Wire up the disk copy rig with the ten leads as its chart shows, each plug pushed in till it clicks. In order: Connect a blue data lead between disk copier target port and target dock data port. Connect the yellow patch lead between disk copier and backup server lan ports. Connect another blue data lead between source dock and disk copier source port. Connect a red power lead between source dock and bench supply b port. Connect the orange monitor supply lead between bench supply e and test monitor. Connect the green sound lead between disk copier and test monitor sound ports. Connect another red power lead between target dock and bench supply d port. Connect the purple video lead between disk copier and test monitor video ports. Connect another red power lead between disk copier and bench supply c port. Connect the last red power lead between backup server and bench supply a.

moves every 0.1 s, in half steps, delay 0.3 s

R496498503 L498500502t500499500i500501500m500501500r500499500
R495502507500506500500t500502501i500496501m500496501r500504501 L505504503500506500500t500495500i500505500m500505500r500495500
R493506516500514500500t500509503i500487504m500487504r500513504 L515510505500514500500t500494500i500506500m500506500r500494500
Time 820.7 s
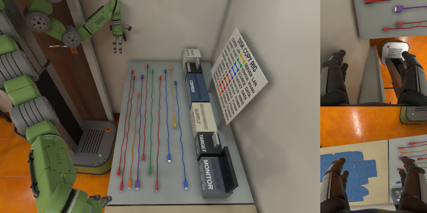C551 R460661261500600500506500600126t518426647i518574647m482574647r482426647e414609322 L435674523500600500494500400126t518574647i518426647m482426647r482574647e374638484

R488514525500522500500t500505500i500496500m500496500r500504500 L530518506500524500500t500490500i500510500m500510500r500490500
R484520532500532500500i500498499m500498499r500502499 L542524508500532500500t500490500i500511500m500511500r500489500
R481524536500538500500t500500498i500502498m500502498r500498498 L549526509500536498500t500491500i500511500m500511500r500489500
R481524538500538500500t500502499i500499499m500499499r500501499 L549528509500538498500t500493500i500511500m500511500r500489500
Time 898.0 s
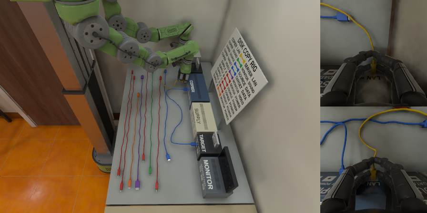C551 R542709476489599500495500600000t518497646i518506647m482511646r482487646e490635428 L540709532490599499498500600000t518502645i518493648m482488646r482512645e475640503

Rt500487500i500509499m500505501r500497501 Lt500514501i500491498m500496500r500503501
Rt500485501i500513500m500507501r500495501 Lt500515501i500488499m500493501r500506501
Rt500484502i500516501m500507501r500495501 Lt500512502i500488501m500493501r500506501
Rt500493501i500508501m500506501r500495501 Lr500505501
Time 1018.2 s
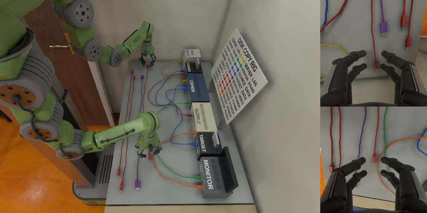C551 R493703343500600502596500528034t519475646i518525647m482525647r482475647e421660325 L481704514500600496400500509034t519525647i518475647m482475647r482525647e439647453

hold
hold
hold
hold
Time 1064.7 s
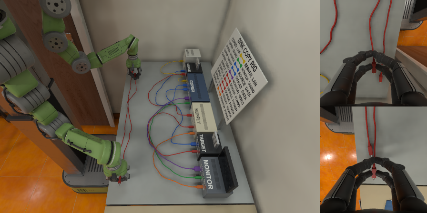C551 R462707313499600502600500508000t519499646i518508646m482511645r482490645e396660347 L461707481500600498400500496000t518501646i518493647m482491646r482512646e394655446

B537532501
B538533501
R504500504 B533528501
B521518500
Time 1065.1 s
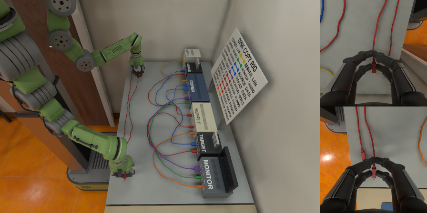C551 R472707322500600503600500508000t519499646i518508646m482511645r482490645e406660357 L471707490500600498400500496000t518501646i518493647m482491646r482512646e405655456

hold
hold
hold
hold
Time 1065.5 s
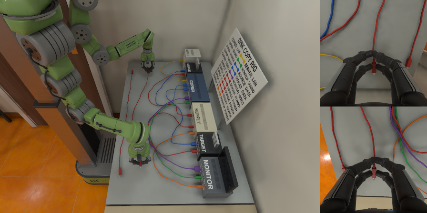C551 R484707333499600501600501509000t519499646i518508646m482511645r482490645e416660365 L483709501499600497400499496000t518501646i518493647m482491646r482512646e414655464

hold
hold
hold
hold
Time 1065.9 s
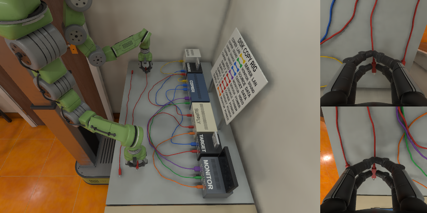C551 R481707330500600503600500509000t519499646i518508646m482511645r482490645e415660365 L480706498500600498400500496000t518501646i518493647m482491646r482512646e413655464

hold
hold
hold
R510496512500492500500 L510498492500508500500
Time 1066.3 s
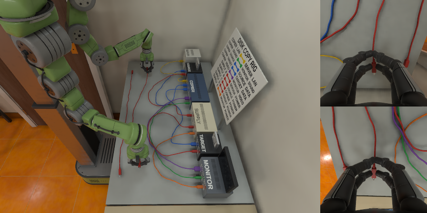C551 R482707331499600502600500509000t519499646i518508646m482511645r482490645e416660365 L481707499500600498400499496000t518501646i518493647m482491646r482512646e414655464

R521494525500482500500 L521494483500518500500
R531490537502474500500 L531490469500528500500
R537486545502468500500 L537486461498536500500
R540484549502464500500 L539482455498538500500
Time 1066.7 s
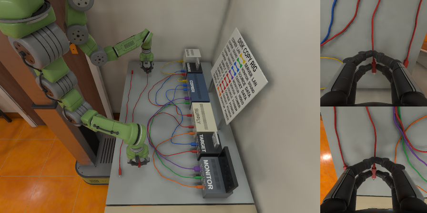C551 R484707333499600502599500515000t519499646i518508646m482511645r482490645e416660365 L483707497500600498400500502000t518501646i518493647m482491646r482512646e415655465

R540486549502462500500 L539482455498538500500
R542486549502462500500 L539486455498540500500
R542488551504462500500 L541488457498540498500
R542492551504462500500 L539492455498540498500
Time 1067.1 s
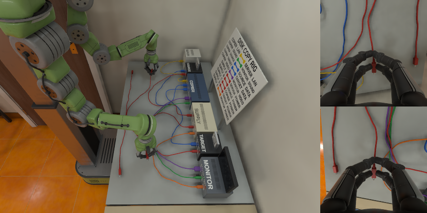C551 R493704343498600503592501539000t519499646i518508646m482511645r482490645e422659363 L491704488498600498404499529000t518501646i518493647m482491646r482512646e420654466

R542496551502462500500 L541496455498540500500
R542498551502462500500 L539498455500538500500
R542498551502462500500 L541498455500538500500
R540498551502462500500 L541500455498540500500
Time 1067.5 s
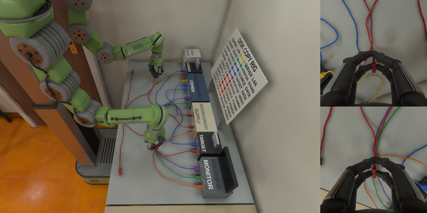C551 R501703353496600503580501560000t519499646i518508646m482511645r482490645e428658363 L499702480498600498415499552000t518501646i518493647m482491646r482512646e425653466

R540498551502462500500 L541500455498540500500
R540500551502462500500 L539500455498540498500
R542500549502462500500 L539500455498538498500
R542498549502464500500 L539500457498538500500
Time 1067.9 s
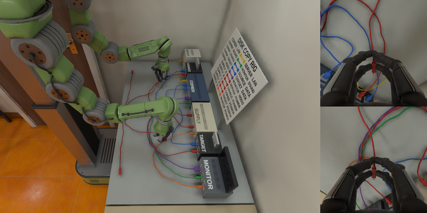C551 R511703365494600503557501582000t519499646i518508646m482511645r482490645e439656365 L509703469496600498436499577000t518501646i518493647m482491646r482512646e435650465

R542498551502464500500 L539498457500540500500
R540500553502462500500 L539498455500540500500
R540500551502462500500 L539500455498538498500
R542498549502462500500 L541500455498538498500
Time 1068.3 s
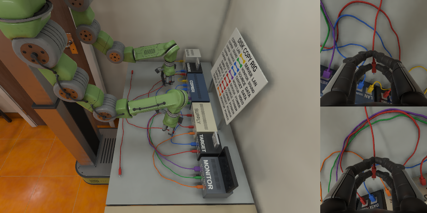C551 R520703376492600502533501594000t519499646i518508646m482511645r482490645e449652368 L518703460495600499460499592000t518501646i518493647m482491646r482512646e444648463

R542498549502462500500 L539500457498538500500
R545506545502466498500 L543504459498536500500
R547514538502474498500 L547514468500530498500
R541520523500484498500 L543520479500520498500
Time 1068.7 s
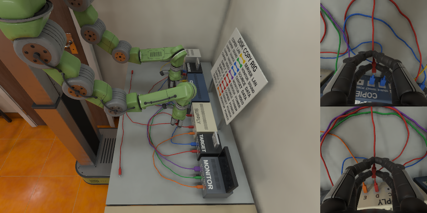C551 R529703385491600501509500600000t519499646i518508646m482511645r482490645e457649371 L526703452495600500484499599000t518501646i518493647m482491646r482512646e451645460

R532522509500494498500 L532522493
R516514501 L518514499
L504504500
hold
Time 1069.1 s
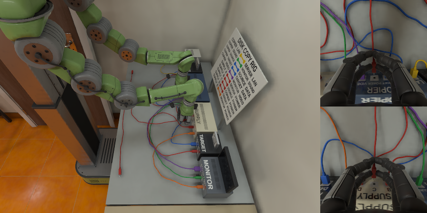C551 R538707392491600499492500600000t519499646i518508646m482511645r482490645e467642376 L535707446494600501503500600000t518501646i518493647m482491646r482512646e461641457

hold
hold
hold
R500500500 L500500502
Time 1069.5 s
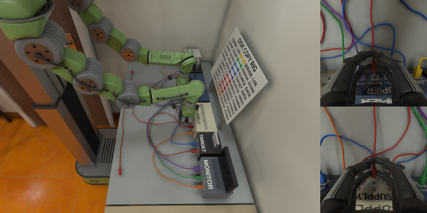C551 R539708392491600500492500600000t519499646i518508646m482511645r482490645e469641376 L537708446495600500503500600000t518501646i518493647m482491646r482512646e463640456

R502498500
R500498500 L500498502
hold
hold
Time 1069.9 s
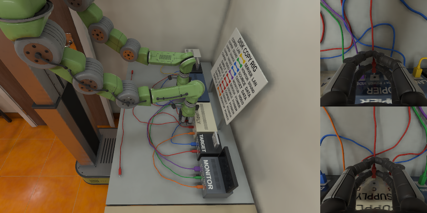C551 R540708392492600500492500600000t519499646i518508646m482511645r482490645e469640376 L537708446495600500503500600000t518501646i518493647m482491646r482512646e463640457

hold
hold
hold
hold
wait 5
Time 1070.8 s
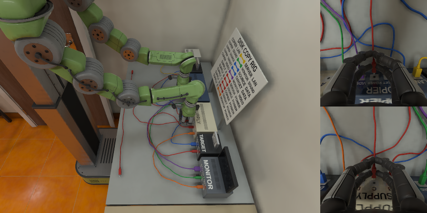C551 R540708392492600500492500600000t519499646i518508646m482511645r482490645e469640376 L537708446495600500503500600000t518501646i518493647m482491646r482512646e464640457

hold
R498498500
R502498502500502502500 L502500500500498502500
R506500502500502504500 L506500500500498504500
R510498502 L508500500
R510498500 L508500500
R510498500 L508498500
R506498500 L508496500
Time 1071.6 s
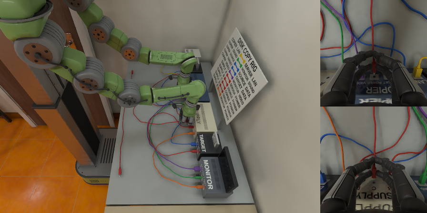C551 R541709392490599500493500600000t519499646i518508646m482511645r482490645e472638377 L538709446493600500502500600000t518501646i518493647m482491646r482512646e466638456

R508496500 L508498500
R508498500 L508498500
R510498500 L512498500
R514496500 L514498500
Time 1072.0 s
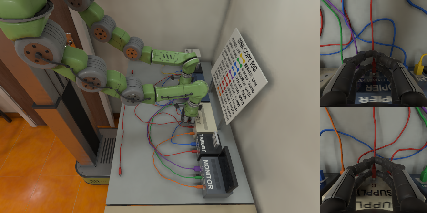C551 R543709392490599500493500600000t519499646i518508646m482511645r482490645e475636377 L540709446493600500502500600000t518501646i518493647m482491646r482512646e469636456

R516496499 L516498501
R518496499 L516498501
hold
L510498500
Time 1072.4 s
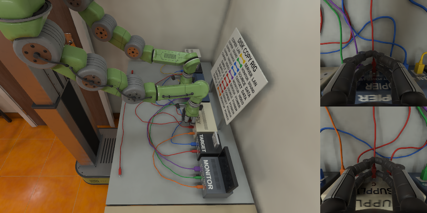C551 R544709392489599500493500600000t519499646i518508646m482511645r482490645e477634377 L541709446493600500502500600000t518501646i518493647m482491646r482512646e471635456

hold
hold
L508498500
R508498500 L506498500
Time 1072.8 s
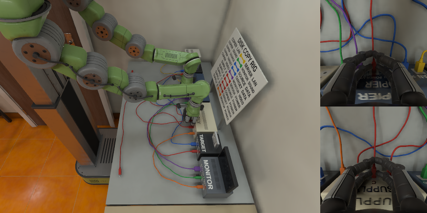C551 R545709392489599500494500600000t519499646i518508646m482511645r482490645e478632378 L543709446493600500502500600000t518501646i518493647m482491646r482512646e472633456

R502498500 L500498500
R494496498t499532475i500455463m500456467r500543467 L494498500t500467475i500547461m500544465r500455466
Rt499521484i500466476m500466479r500533479 Lt500478484i500535475m500534478r500465478
Rt500500496i500490494m500488495r500511495 Lt500499496i500510493m500511494r500487494
Rt500486500i500507500m500504501r500495501 Lt500514500i500492499m500494500r500503500
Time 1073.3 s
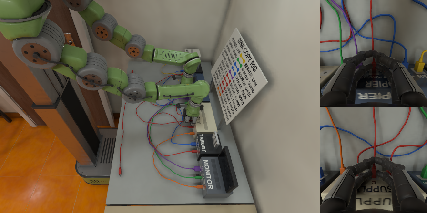C551 R545709392490600500494500600000t519499646i518508646m482511645r482490645e476634377 L542709446493600500502500600000t518501646i518493647m482491646r482512646e471635456

R496498500t500486501i500510501m500506501r500493501 Lt500515500i500490500m500492500r500505500
Rm500506501r500493501 Lt500511501m500492500r500505500
Rt500495501r500494501 Lm500493501r500504500
Rt500499500m500501500 Lr500501500
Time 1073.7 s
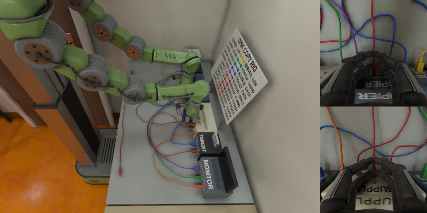C551 R545709392490600500493500600006t519488646i518510646m482514646r482487646e476635377 L542709446494600500502500600007t518512646i518489645m482487646r482514646e470635456

R496494498 L496494498m500494502
R492476498 L492476500500498500500m500494502
R484460491500504500500t500497500i500503500m500503500r500496500 L484462505500494500500t500502500i500497500m500491502r500502500
R467462471500516500500r500499500 L465462523500484500500m500497500
